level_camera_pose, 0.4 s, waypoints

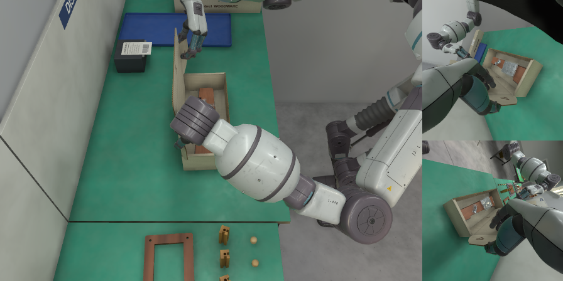R -93 794 981, -44 89 -13, 39 5 -92, 44, tips 21 24 153, 30 87 154, 6 91 154. L -79 793 607, -44 89 10, -31 -5 -95, 44, tips 21 -24 153, 30 -87 154, 6 -91 154. Base. Camera 1790, 0 80 59, 100 0 0
R477699495456589487539505408044t500500500i500500500m500500500 L480698402456589510469495405044t500500500i500500500m500500500 B500500500

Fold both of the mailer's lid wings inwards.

R481699489453588506500508400030t500501500i500494500 L484698408455589490507492401030t500499501i500506500
